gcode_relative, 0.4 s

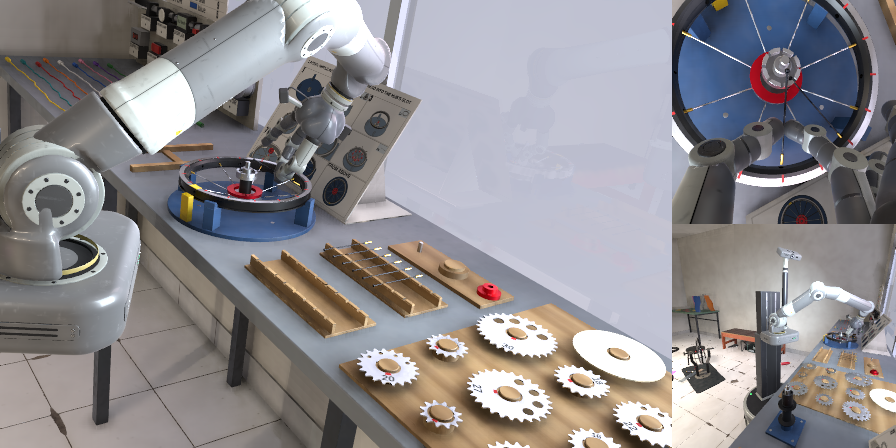R 414 496 95, -44 14 -89, 0 99 16, 0, tips 0 -12 176, 30 105 171, 0 9 178, -30 110 169. Base. Camera 232 -864 552, 21 90 -38, 98 -16 15

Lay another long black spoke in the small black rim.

G91 G1 X3.9 Y-0.3 Z-3.7 A0.3 B-3.6 C-0.5 S0.0
